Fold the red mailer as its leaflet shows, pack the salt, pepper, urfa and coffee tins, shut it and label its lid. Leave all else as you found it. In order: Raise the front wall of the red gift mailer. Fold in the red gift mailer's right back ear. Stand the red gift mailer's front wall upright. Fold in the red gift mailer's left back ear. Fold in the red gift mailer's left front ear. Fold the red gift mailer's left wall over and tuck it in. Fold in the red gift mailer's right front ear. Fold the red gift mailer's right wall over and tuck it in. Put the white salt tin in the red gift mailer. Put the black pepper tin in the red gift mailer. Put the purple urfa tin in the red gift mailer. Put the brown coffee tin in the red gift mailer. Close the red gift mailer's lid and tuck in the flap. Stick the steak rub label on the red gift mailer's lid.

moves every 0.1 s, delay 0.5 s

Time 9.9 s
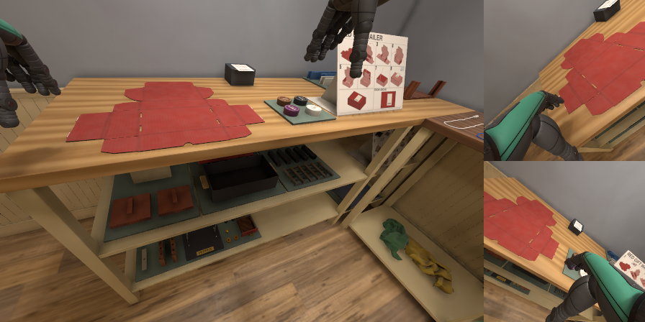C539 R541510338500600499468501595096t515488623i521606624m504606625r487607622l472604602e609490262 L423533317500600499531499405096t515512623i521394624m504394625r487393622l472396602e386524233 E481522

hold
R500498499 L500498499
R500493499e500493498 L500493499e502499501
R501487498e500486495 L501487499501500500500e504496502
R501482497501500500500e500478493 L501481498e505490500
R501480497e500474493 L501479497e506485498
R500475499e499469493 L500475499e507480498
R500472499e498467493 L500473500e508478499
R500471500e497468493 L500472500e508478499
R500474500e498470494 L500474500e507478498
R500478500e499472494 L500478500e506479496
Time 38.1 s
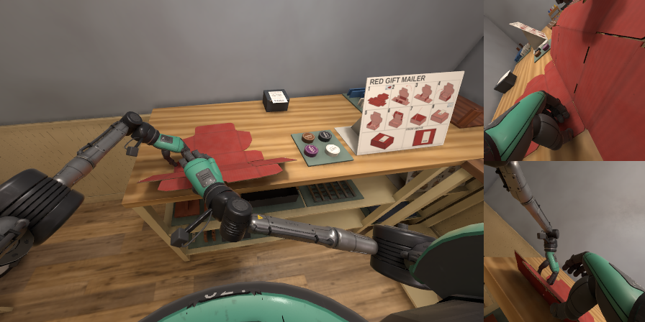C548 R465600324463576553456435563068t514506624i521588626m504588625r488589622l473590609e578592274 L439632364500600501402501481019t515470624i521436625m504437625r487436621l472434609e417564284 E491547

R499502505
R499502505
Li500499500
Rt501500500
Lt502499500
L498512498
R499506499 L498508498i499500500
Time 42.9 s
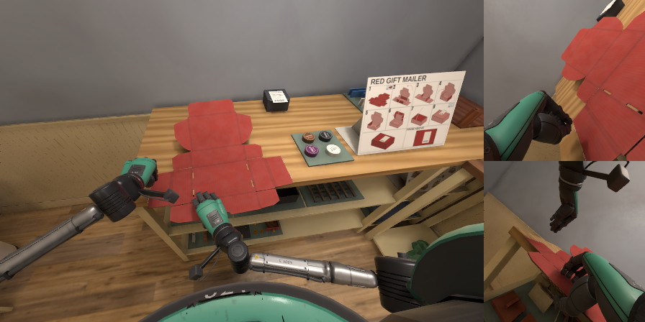C548 R467636317464576553456436563042t515519624i521575625m504577625r488572622l473573609e578598261 L430614332476592530501531405000t514461624i522452625m504451625r487449622l472447609e385573230 E491547

Ri500500499r499500500
Ri500500501r500499500
Rt500499500i500501501m500501500r500501500l500501500
Rt500498500i500502501m500502500l500502500
Rt500497500i500503500m500503500r500503500l500503500
Rt500497500i500503500m500503500r500503500l500503500 Lt500497498
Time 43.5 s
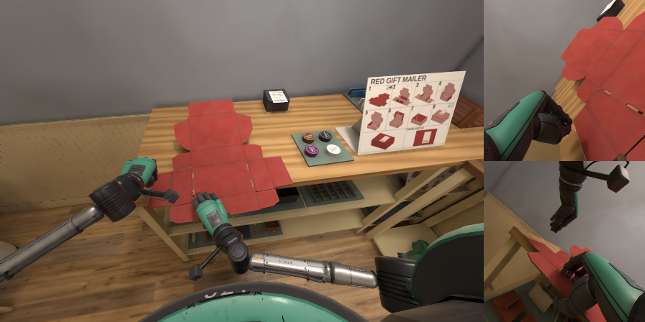C548 R467636317464577553456436563045t515517624i521576625m504577625r488572622l473573609e578598261 L430614332476592530501531405000t514461624i522451625m504451625r487449622l472447609e385573230 E491547

Rt500492500i500510499m500507500r500512500l500512500
Rt500485500i500513499m500512500r500516500l500513499 Lt500497499
Rt500490500r500514500l501511499
R500499499m500505500
Ri500501500
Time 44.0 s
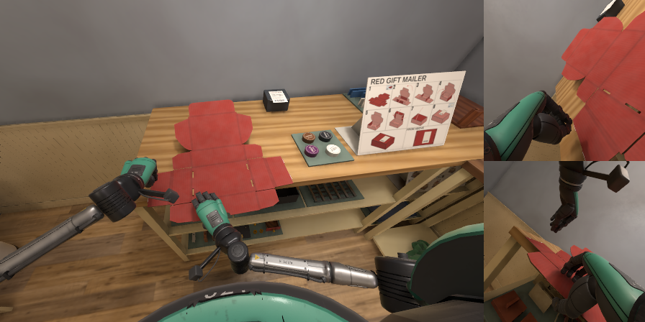C548 R467636317464577553456436563050t515514624i521579626m504580625r487575622l473576609e578598261 L430614332476592530501531405000t514461624i522451625m504451625r487449622l472447609e385573230 E491547

Rl499502499
R504499493l499502499
R511498479t500501500
R515488475499501500500
R515470487498503499500e517494497
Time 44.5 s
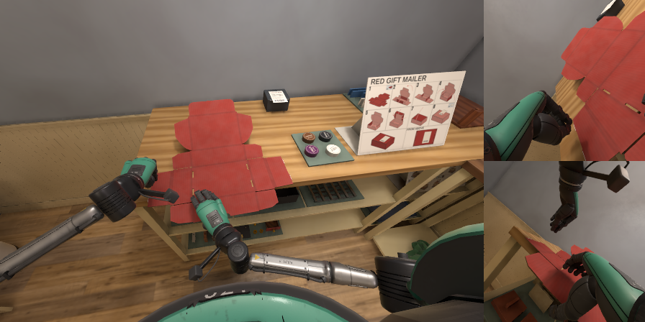C548 R467636317464577553456436563075t515502624i521592625m504592625r487592622l473591608e578598261 L430614332476592530501531405000t514461624i522452625m504451625r487449622l472447609e385573230 E491547

R517457507497504498500 L504501501502499500500
R524460524495505497500 L512504504507499500500
R531467535495506497500 L520507506511500500500
R534472539495506497500 L525507506512500501500
R536474539496505497500e523477520 L525507506512500501500
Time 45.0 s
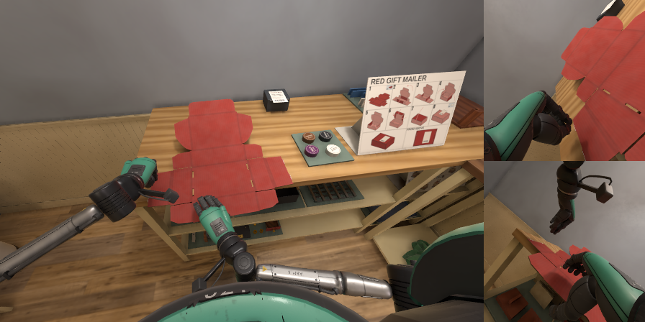C548 R471633309464577553457436564075t515502624i521592625m504591625r487592622l472593607e582597258 L430614332476592530501531405000t514461624i522452625m504451625r487449622l472447609e385573230 E491547

R536475539496504497500e525473520 L525507506512500500500
R537479540496502497500t500496500i500504500m500504500r500504500l500503499e526469519 L526507506512500500500
R538485541495499496500t500490500i500509500m500510500r500509500l500508497 L528508506511500500500
R539493542494497494500t500486499i500510500m500514500r500510500l500511495 L530508506509500500500t501496499
R540499542493494492500r500509499 L532507506507500500500
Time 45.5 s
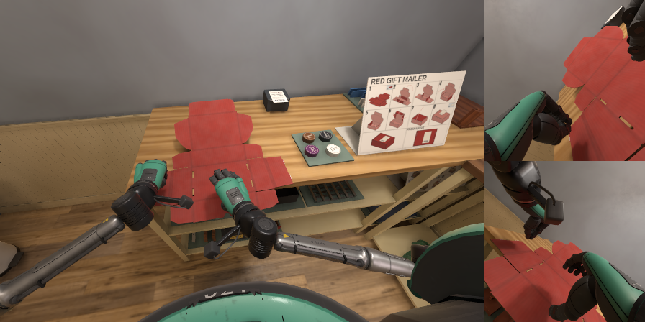C548 R485615323473583549460444573074t515502624i521592625m504591625r487592622l472593607e592590263 L438616335475587543501544410000t514461624i522452625m504451625r487449622l472447609e391579230 E491547

R540505542493491491500i500505499r500506499 L533508506506500500500
R541508542493489492500 L533508506506500500500e526514511
R540509541494488493500 L531509506505500500500
R539508540495487493500 L527512505504500500500
R537508538495487494500e501466519 L519515503
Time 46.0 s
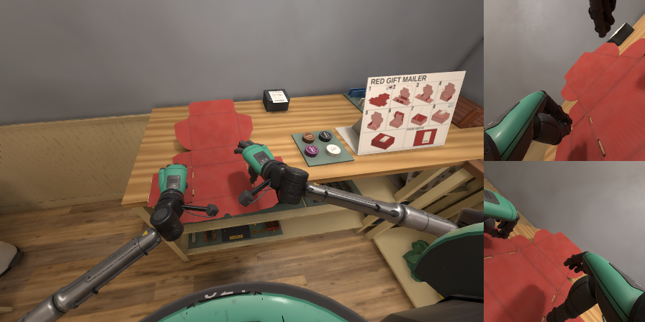C548 R505608344480589541455454577096t515490624i521602625m504604625r487602622l472603603e604575273 L452620339475578558501560420000t514461624i522451625m504451625r487449622l472447609e402590230 E491547

R535506535496489494500 L510516501
R532505533497490494500 L502516500
R531506533495490493500 L500515500
R534507537493491491500 L499512500
R526505529494494493500 L500508500
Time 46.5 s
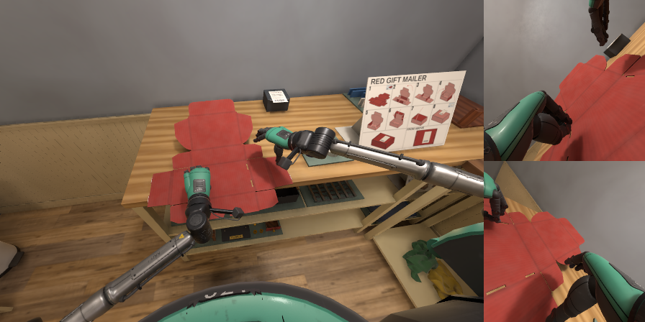C548 R525613364485595529434469569096t515487623i521606624m504606625r487607621l472604603e611557280 L468625342474572564501567425000t514460624i522451625m504451625r487449622l472447609e415597235 E491547

R513502515497497496500 L500506500500500500500t502490496i500503498m501503499
L499504499t504477488i499512493m501507496
L499503497t507465478i498519489m501511494
L500502495t506471482i496515491r500502500l500501500
L501502492499501500500t502487492i496510495m502508496r500504500l501504500
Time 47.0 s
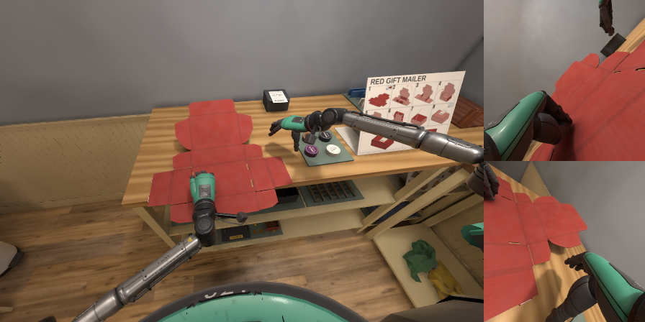C548 R543617383494598518421484559096t515487623i521606624m504606625r487607621l472604603e606550290 L469632342475572565501567426000t513458623i522451625m504450625r487449622l472447609e419599236 E491547

L501501491t503498499i501507497m502503498
L500500491500501500500t502506502i503503499m502502499
L501500493t500513505i503499501m501500500
Lt498514505i500497502m500499501l500501500
Lt497513505
